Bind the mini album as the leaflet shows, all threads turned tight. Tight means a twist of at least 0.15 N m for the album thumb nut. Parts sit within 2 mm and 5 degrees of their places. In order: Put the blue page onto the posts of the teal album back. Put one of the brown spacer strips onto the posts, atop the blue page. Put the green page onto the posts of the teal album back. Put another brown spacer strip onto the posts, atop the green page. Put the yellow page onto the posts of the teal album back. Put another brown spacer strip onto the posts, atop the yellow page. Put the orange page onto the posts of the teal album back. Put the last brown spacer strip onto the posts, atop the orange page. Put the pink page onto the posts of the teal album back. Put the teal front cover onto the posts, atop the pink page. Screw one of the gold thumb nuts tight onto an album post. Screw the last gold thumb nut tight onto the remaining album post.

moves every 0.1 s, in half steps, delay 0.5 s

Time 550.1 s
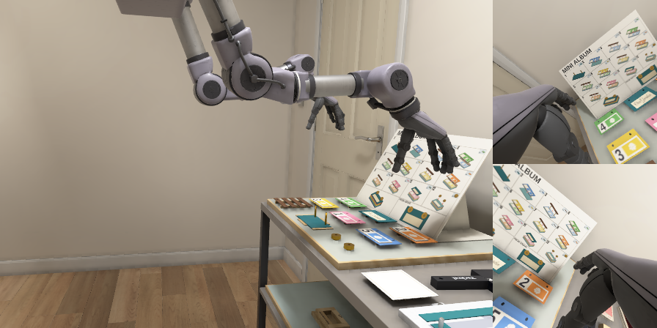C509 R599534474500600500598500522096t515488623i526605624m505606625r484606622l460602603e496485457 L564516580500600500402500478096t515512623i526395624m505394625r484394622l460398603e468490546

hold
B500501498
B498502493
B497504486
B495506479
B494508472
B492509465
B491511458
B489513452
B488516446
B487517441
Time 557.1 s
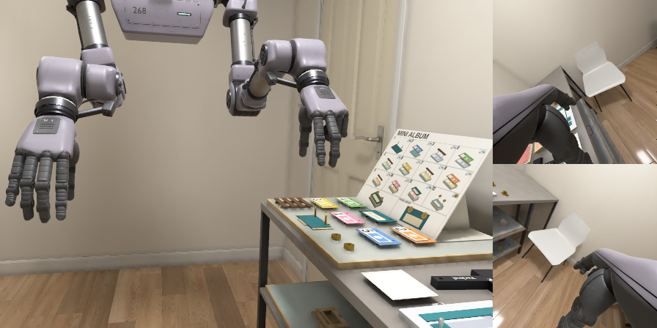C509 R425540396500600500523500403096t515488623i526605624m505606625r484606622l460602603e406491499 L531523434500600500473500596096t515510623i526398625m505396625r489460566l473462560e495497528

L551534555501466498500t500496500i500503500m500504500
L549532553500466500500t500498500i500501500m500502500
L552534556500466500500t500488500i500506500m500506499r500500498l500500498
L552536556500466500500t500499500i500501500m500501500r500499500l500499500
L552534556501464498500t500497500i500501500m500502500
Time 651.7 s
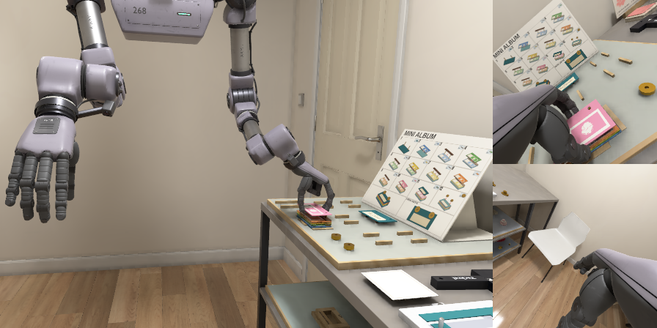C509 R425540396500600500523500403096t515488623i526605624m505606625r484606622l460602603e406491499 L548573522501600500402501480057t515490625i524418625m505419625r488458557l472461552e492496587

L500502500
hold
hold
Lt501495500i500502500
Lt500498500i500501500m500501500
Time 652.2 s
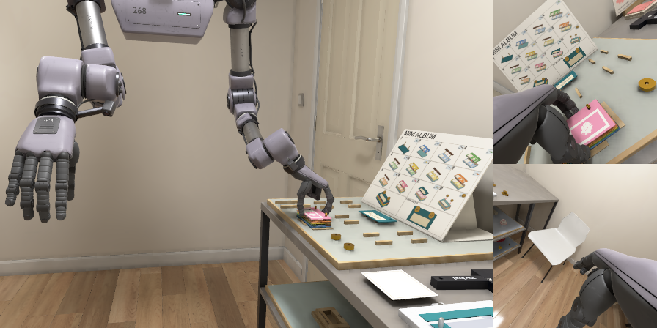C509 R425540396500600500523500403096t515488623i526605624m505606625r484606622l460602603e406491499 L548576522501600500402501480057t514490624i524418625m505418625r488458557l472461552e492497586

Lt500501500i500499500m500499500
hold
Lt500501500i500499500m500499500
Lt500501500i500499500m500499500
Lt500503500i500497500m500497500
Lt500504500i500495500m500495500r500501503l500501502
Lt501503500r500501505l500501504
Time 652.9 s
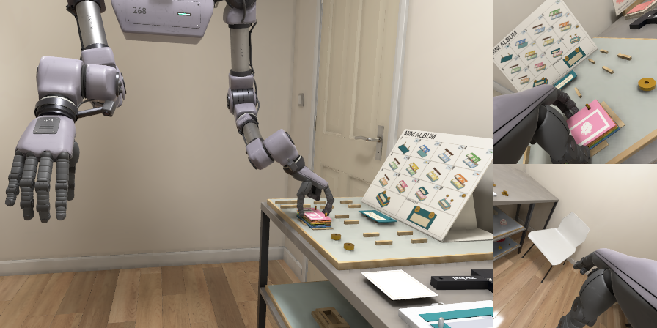C509 R425540396500600500523500403096t515488623i526605624m505606625r484606622l460602603e406491499 L548576522501600500402501480058t514491624i524418625m505418626r488458557l472461552e492497586

Lr500501506l500501505
L500498500r500501505l500501505
L500488500r500501504
L504476501
L522464505r500500501l500500501
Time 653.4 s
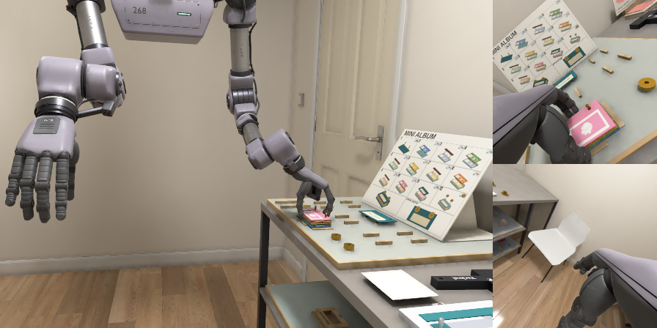C509 R425540396500600500523500403096t515488623i526605624m505606625r484606622l460602603e406491499 L548576522501600500402501480066t514494624i524413625m505413626r488459559l473461553e492497586

L545460511
L573474518
L592492521
L597502523
L600502523
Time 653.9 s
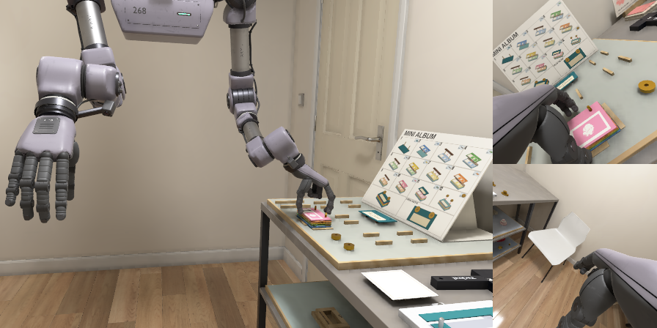C509 R425540396500600500523500403096t515488623i526605624m505606625r484606622l460602603e406491499 L548572522501600500402501480068t515495624i524412625m505412626r489460566l473462559e494496588

L601502526500498500500
L599502524
L593502522
L583502519
L564510516501498498500
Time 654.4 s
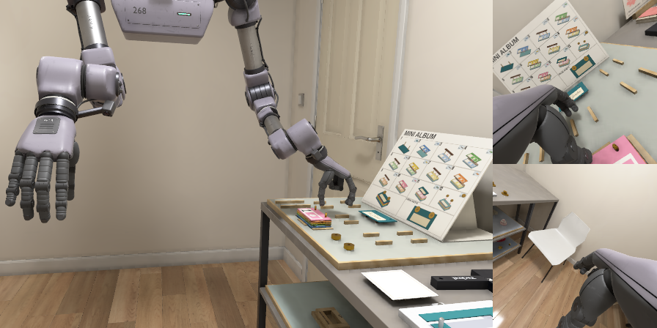C509 R425540396500600500523500403096t515488623i526605624m505606625r484606622l460602603e406491499 L569569527501600500402501480068t515495624i524412625m505412626r489460566l473462559e515490592

L547518512
L523520506
L507518504
hold
hold
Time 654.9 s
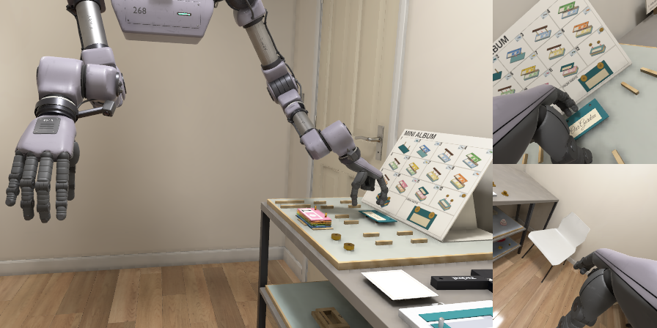C509 R425540396500600500523500403096t515488623i526605624m505606625r484606622l460602603e406491499 L591569532501600500402501479068t515495624i524412625m505412626r489460566l473462559e528485590

L500500500
hold
hold
hold
hold
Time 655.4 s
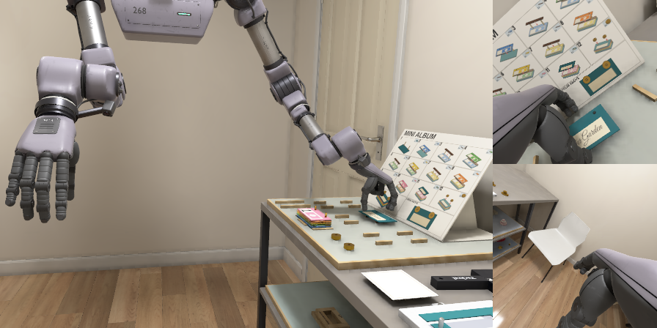C509 R425540396500600500523500403096t515488623i526605624m505606625r484606622l460602603e406491499 L598573533501600500402501478068t515495624i524412625m505412626r489460566l473462559e529486586

L500510500
L500520500
L498524499
L500522500
L502516501
L501512498
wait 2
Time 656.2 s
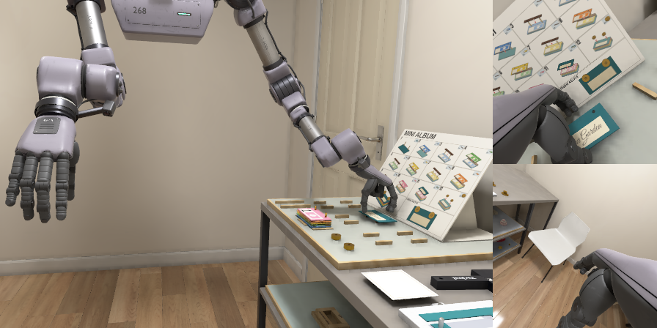C509 R425540396500600500523500403096t515488623i526605624m505606625r484606622l460602603e406491499 L598575533501600500402501478068t515495624i524412625m505412626r489460566l473462559e528487584

hold
Lt500497500i500502500m500502500
Lt500494500i499506500m500505500
Lt500491500i499509500m500509500
Lt500495500i500505500m500505500
